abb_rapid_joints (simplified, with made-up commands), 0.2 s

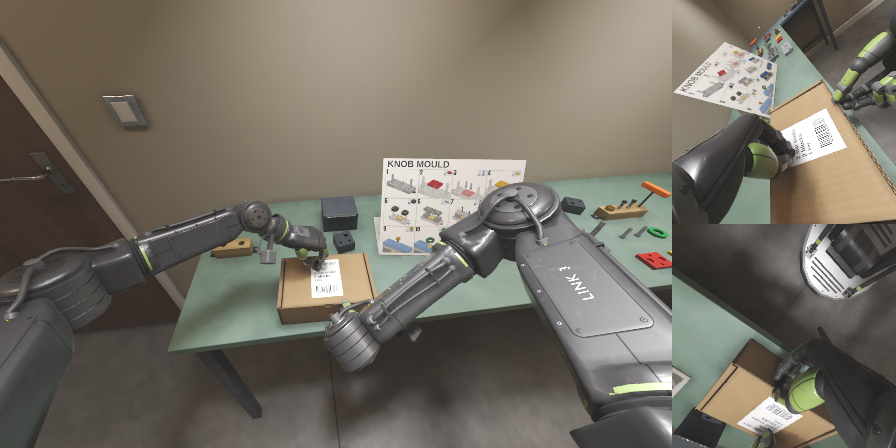R joints 90 16 -124 123 39 -77 -57, 416 -58 890, 93 2 -36, -36 0 -93, 6, tips 14 29 124, 23 52 124, 6 48 123, -10 42 58, -22 41 52. L joints 76 27 -89 76 105 -46 -41, 537 9 915, 3 -10 -99, -19 98 -10, 0, tips 16 -45 123, 24 -51 125, 7 -49 125, -10 -44 55, -22 -43 50. Torso joints 454. Base. Head -5 41. Camera 108 -7 1431, 75 -7 -66, -9 -100 0
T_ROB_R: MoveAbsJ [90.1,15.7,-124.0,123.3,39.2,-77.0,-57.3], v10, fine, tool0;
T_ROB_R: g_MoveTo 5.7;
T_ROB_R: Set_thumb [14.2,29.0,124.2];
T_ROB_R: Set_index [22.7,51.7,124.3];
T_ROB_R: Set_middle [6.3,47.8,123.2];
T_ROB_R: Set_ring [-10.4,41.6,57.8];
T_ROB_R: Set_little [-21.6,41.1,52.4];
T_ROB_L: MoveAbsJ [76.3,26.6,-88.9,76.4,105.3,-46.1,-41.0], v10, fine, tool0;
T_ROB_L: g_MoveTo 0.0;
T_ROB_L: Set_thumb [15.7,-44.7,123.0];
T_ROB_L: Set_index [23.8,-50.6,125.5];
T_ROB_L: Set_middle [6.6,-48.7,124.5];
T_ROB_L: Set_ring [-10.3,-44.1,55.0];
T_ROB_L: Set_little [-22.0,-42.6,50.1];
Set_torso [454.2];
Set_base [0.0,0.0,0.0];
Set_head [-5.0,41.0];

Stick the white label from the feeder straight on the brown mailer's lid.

T_ROB_R: MoveAbsJ [90.0,15.6,-124.1,123.0,39.5,-76.7,-57.5], v10, fine, tool0;
T_ROB_R: g_MoveTo 0.0;
T_ROB_R: Set_thumb [15.3,37.4,122.5];
T_ROB_R: Set_index [22.8,51.2,124.4];
T_ROB_R: Set_ring [-10.6,41.8,57.6];
T_ROB_R: Set_little [-21.2,41.0,52.3];
T_ROB_L: MoveAbsJ [76.4,30.4,-91.4,86.4,100.0,-42.6,-33.0], v200, fine, tool0;
T_ROB_L: Set_thumb [17.2,-59.8,115.9];
T_ROB_L: Set_index [21.4,-40.7,121.5];
T_ROB_L: Set_middle [5.6,-41.1,119.9];
T_ROB_L: Set_ring [-10.1,-42.9,55.6];
T_ROB_L: Set_little [-22.0,-41.6,50.7];
Set_head [-4.9,41.0];
